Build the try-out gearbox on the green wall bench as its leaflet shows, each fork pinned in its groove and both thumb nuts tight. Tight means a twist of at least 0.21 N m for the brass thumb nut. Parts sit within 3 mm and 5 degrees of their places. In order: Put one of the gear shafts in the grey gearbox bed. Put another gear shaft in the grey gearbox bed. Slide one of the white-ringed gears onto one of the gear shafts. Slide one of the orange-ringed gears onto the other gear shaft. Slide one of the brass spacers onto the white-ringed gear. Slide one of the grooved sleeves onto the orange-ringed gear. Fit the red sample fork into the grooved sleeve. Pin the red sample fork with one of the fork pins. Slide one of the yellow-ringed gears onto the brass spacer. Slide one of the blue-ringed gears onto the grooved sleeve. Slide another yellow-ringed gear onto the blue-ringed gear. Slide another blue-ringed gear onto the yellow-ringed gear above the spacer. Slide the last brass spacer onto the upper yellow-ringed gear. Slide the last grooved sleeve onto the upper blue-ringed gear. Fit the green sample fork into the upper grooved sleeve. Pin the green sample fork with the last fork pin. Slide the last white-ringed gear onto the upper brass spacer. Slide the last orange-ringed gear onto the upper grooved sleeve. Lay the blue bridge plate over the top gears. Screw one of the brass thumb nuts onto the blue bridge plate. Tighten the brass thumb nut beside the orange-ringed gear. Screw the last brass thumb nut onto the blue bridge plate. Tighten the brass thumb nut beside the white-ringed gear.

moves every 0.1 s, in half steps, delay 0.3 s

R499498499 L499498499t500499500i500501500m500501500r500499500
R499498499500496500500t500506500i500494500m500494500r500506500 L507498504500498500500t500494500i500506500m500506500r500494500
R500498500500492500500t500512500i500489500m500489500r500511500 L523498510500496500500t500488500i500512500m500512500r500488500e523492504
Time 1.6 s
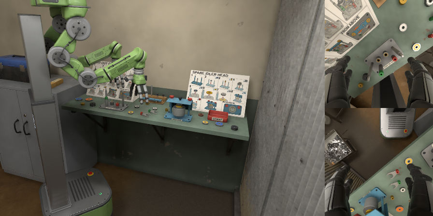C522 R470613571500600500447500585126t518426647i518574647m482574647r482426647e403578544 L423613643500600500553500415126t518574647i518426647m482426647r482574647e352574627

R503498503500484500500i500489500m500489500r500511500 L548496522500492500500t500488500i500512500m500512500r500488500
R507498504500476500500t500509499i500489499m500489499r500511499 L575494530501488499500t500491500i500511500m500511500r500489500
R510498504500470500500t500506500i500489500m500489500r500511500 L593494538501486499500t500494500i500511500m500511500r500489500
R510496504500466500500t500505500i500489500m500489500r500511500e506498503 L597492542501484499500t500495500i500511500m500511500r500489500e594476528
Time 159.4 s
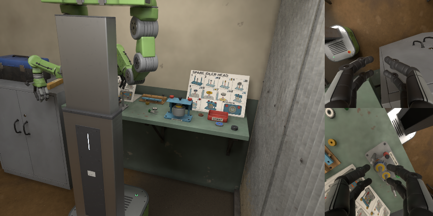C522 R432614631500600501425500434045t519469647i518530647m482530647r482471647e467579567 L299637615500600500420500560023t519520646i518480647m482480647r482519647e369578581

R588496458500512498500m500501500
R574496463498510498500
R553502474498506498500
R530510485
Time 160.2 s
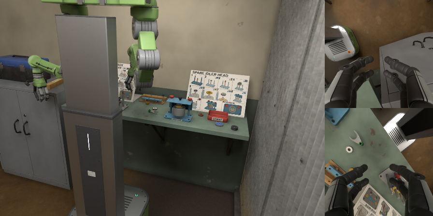C522 R458614618500600500418500443049t519467647i518532647m482533647r482467647e478578549 L299637615500600500420500560023t519520646i518480647m482480647r482519647e368578581

B499499500
R502500498 B494492500
B485480500
B478471500
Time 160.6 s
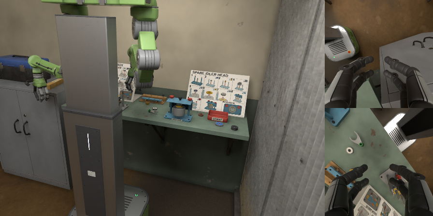C522 R459614618500600500418500443049t519467647i518532647m482533647r482467647e478579549 L299637615500600500420500560023t519520646i518480647m482480647r482519647e368578581

B477469500
B482476500
B491489500
hold
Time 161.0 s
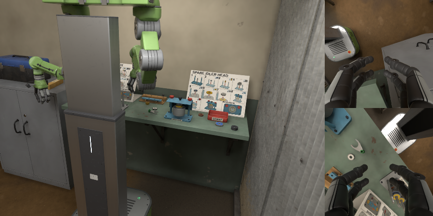C522 R467614607500600500418500443049t519467647i518532647m482533647r482467647e486579537 L308637604500600500420500560023t519520646i518480647m482480647r482519647e377578570

hold
hold
hold
hold
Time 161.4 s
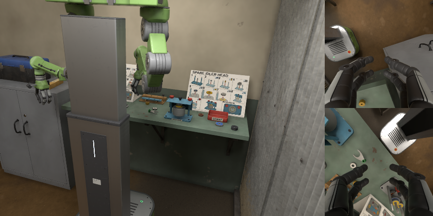C522 R470614603500600500418500443049t519467647i518532647m482533647r482467647e488579535 L310636600500600501420499560023t519520646i518480647m482480647r482519647e378578567

hold
hold
hold
hold
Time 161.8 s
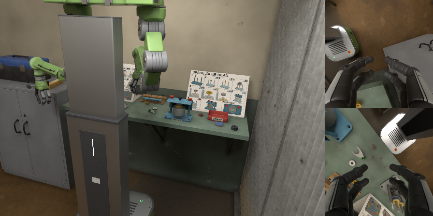C522 R469614605500600500418500443049t519467647i518532647m482533647r482467647e488579535 L309637602500600500420500560023t519520646i518480647m482480647r482519647e378578567

hold
R500510500e500510500 L500508500e500510500
R504524496e500526500 L504522496e500524500
R505538493e500540498 L506536495e502538500
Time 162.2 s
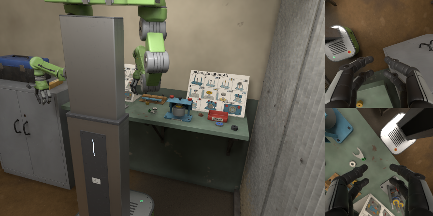C522 R469614605500600500418500443049t519467647i518532647m482533647r482467647e488579535 L309637602500600500420500560023t519520646i518480647m482480647r482519647e378578567

R504550496e500548498 L504548498e500546500
R502554500e500552500 L500554498e500550500
R498548500e500548500 L498548500e500546500
R500544500e500544500 L500544500e500544500
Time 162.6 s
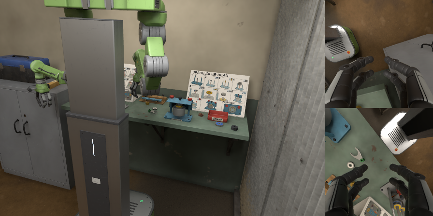C522 R469621604500600500418500443049t519467647i518532647m482533647r482467647e488584535 L310644601500600500420500560023t519520646i518480647m482480647r482519647e378583567

R502540498e500542500 L502540498e500544500
R502532498e500536500 L502530498e500540500
R502514498e500518502 L502512498e500524500
hold
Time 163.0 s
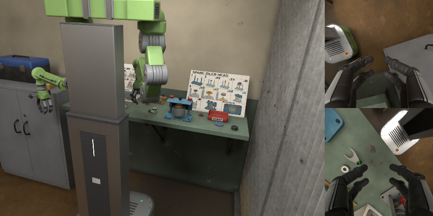C522 R469632605500600500418500443049t519467647i518532647m482533647r482467647e488594535 L309655602500600500420500560023t519520646i518480647m482480647r482519647e378593567

hold
hold
hold
R508488503
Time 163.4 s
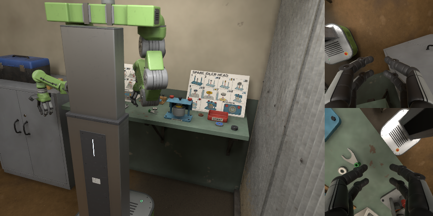C522 R469634605500600500418500443049t519467647i518532647m482533647r482467647e488599535 L309658601500600500420500560023t519520646i518480647m482480647r482519647e378598567

R519476510500502500500
R545474525500508500500
R571474542500512500500
R584476551500514500500
R588476552500514500500
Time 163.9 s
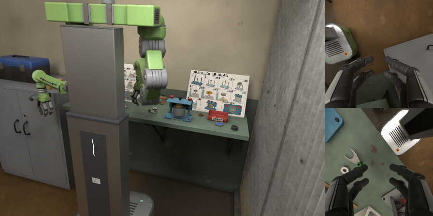C522 R472631606500600500417500444049t519467647i518532647m482533647r482467647e488596537 L309658601500600500420500560023t519520646i518480647m482480647r482519647e378598567

R591476554502514500500
R589476554502514498500
R588476552502514498500
R590476552502516498500
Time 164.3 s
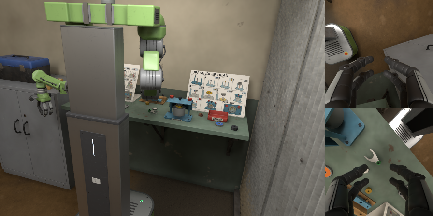C522 R487627616500600499412499452049t519467647i518532647m482533647r482467647e489592545 L309658601500600500420500560023t519520646i518480647m482480647r482519647e378598567

R592476548502516498500
R595476542502514500500
R600480527502516500500
R602484511502516498500
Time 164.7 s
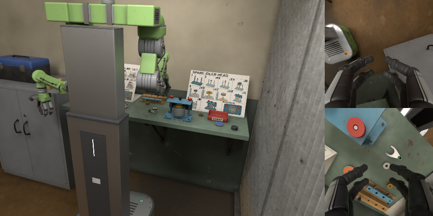C522 R507622628500600499407499462049t519467647i518532647m482533647r482467647e494587558 L309658602500600500420500560023t519520646i518480647m482480647r482519647e378598567

R604488490502516498500
R602492473502516498500
R600494459502514498500
R595498451500514498500
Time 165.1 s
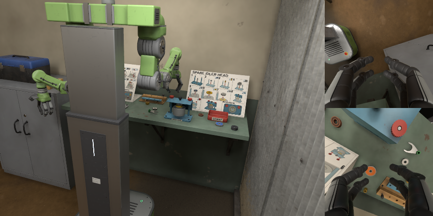C522 R531617634499600499403499474049t519467647i518532647m482533647r482467647e505581568 L309658602500600500420500560023t519520646i518480647m482480647r482519647e378598567

R593500447500514498500
R593500447500514498500
R591502446500514498500
R588506442500514500500
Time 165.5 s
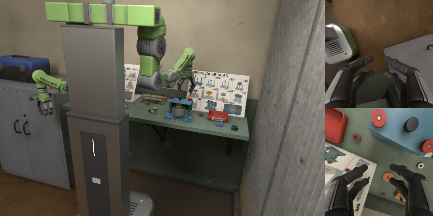C522 R552617625499600500401499486049t519467647i518532647m482533647r482467647e513581565 L310658601500600500420500560023t519520646i518480647m482480647r482519647e378598567

R581514437500514500500
R577522431500514498500
R566530426500514498500
R558538421500514498500
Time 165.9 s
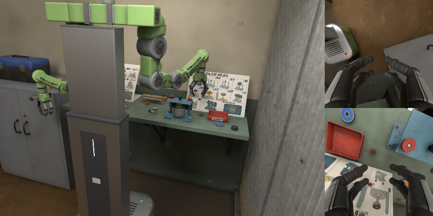C522 R572618613499600500400499496049t519467647i518532647m482533647r482467647e522581562 L310658602500600500420500560023t519520646i518480647m482480647r482519647e378598567

R551546418500514498500
R545550418500514498500
R541552419500512498500
R539550421500512498500
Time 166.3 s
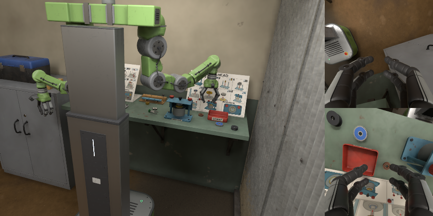C522 R585624599499600500400499506049t519467647i518532647m482533647r482467647e525585557 L310657601500600500420500560023t519520646i518480647m482480647r482519647e378598567

R535544432500512500500
R528536445500510500500
R516526466500506498500
R504520483
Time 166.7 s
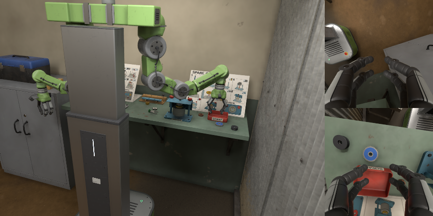C522 R595637580499600500401499516049t519467647i518532647m482533647r482467647e528592548 L310657601500600500420500560023t519520646i518480647m482480647r482519647e378598567

R499510494
R500504498
hold
hold
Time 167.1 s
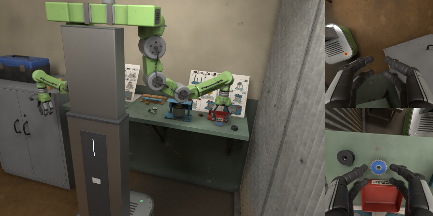C522 R598643574500600500402499520049t519467647i518532647m482533647r482467647e528594546 L310657601500600500420500560023t519520646i518480647m482480647r482519647e378598567

hold
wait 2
R496500498
hold
hold
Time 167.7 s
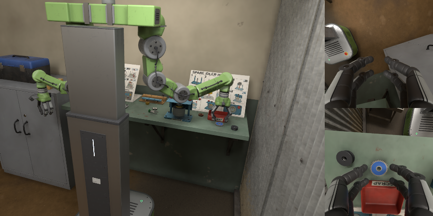C522 R599643574500600500402500520049t519467647i518532647m482533647r482467647e528594546 L310657601500600500420500560023t519520646i518480647m482480647r482519647e378598567

hold
R498508498
R498518498
R498528498
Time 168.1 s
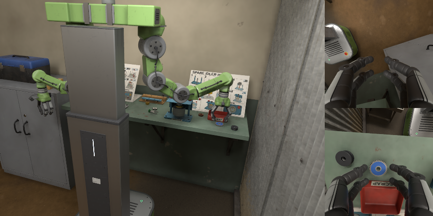C522 R598643574500600500402500520049t519467647i518532647m482533647r482467647e528594546 L310657601500600500420500560023t519520646i518480647m482480647r482519647e378598567

R498530498t499504500i500497500m500497500r500503500
R498524496t499506500i500495500m500492500r500508500
R500516498i500495500m500495500r500506500
Rt500506500i500495500m500495500r500505500
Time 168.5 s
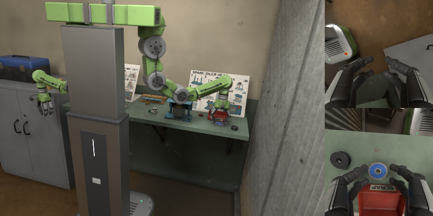C522 R598649574500600500402500520049t519468647i518532647m482533647r482467647e527596546 L310657601500600500420500560023t519520646i518480647m482480647r482519647e378598567

Rt500501500i500495500m500495500r500505500
Rt500502500i500498500m500498500r500501500
Rt500508497i500490497m500490497r500510497
Rt500516494i500482493m500481493r500520493
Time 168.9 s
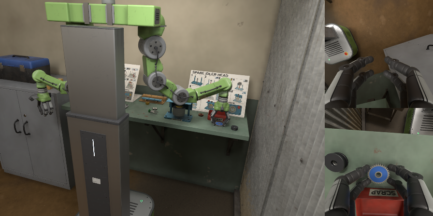C522 R598651573500600500402500520038t518474647i518527647m482527647r482473647e527597546 L310657601500600500420500560023t519520646i518480647m482480647r482519647e378598567

R500488498t500513496i500485495m500484495r500517495
R498470502t500511497r500515496
R488442515500498500500t500511497i500485496m500483495r500516495
R478422533500494500500t500512496i500483495m500481494r500517494
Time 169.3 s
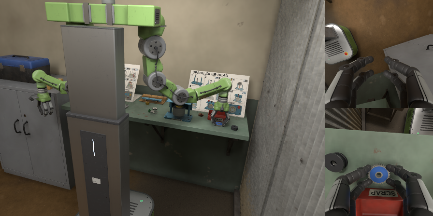C522 R598650573500600500402500520031t518477646i518524646m482524646r482477646e527597546 L310657601500600500420500560023t519520646i518480647m482480647r482519647e378598567

R471412544500492500500t500513495i500482494m500480493r500519493
R466412552500492500500t500514495i500481493r500520493
R461422561500492502500t500513496i500482494r500519494
R453434570500488502500r500518494
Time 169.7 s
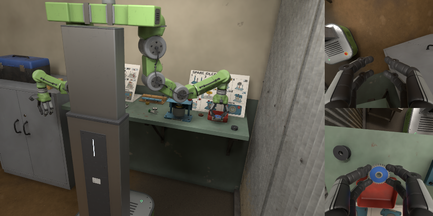C522 R595638578500600500402500517031t519477646i518523646m482524646r482477646e526594547 L310657601500600500420500560023t519520646i518480647m482480647r482519647e378598567

R449450580500486502500
R443466585500484502500t499512496i500483494m500482494
R441478587500484500500
R439484587500484500500
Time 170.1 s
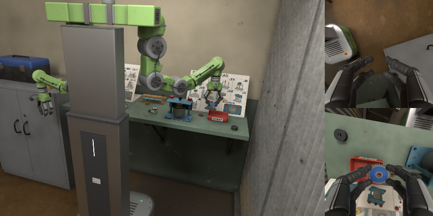C522 R584622595500600500400500508031t519477646i518523646m482524646r482477646e524584555 L310657601500600500420500560023t519520646i518480647m482480647r482519647e378598567

R434486580500482502500t500511496i500484495r500517494
R426488575502482502500
R419490567502484500500
R412492558502484500500
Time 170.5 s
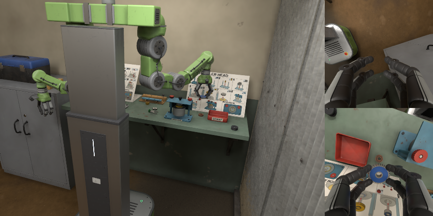C522 R573618612500600499400500497031t519477646i518523646m482524646r482477646e521582561 L310658602500600500420500560023t519520646i518480647m482480647r482519647e378598567

R405494549502484502500
R402496541500484502500t499512496i500483494m500481494r500518494
R401496535500484500500
R399498531500484500500
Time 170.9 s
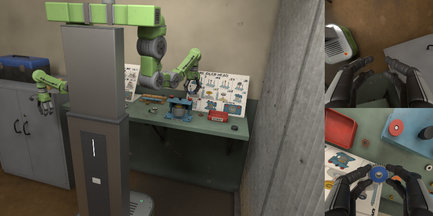C522 R555617627501600500401501484031t519477646i518523646m482524646r482477646e515581567 L310658602500600500420500560023t519520646i518480647m482480647r482519647e378598567

R399498531500484502500
R399498531500484502500
R399498529502484502500
R396498528500484502500
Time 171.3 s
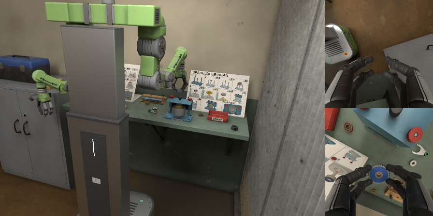C522 R530617636501600500404501471031t518477646i518523646m482524646r482477646e504582569 L309658602500600500420500560023t519520646i518480647m482480647r482519647e378598567

R396496522500484502500
R395496518500484502500
R396496510500484502500
R396494504502484502500
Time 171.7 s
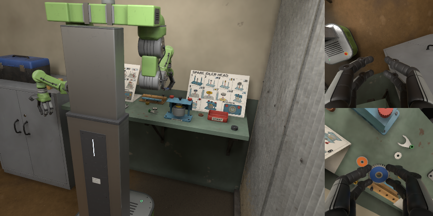C522 R510616642501600499408501461031t518477646i518523646m482524646r482477646e498582571 L309658602500600500420500560023t519520646i518480647m482480647r482519647e378598567

R393492498502484502500
R395492496500484502500
R395492494500484502500
R394494492500484502500
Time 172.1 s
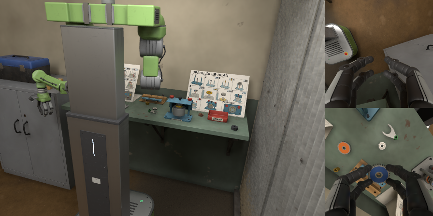C522 R483616644501600500414501449031t518477646i518523646m482524646r482477646e487581572 L309658602500600500420500560023t519520646i518480647m482480647r482519647e378598567

R396494491500484502500
R397492493500484502500
R395492494500484502500
R394492492500484502500
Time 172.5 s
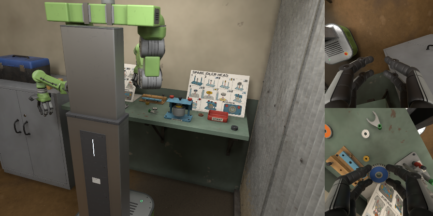C522 R460615643500600500421500439031t518477646i518523646m482524646r482477646e478580574 L309658602500600500420500560023t519520646i518480647m482480647r482519647e378598567

R394492492500482502500
R394492492502482502500
R394492492502484502500
R399492493500484502500
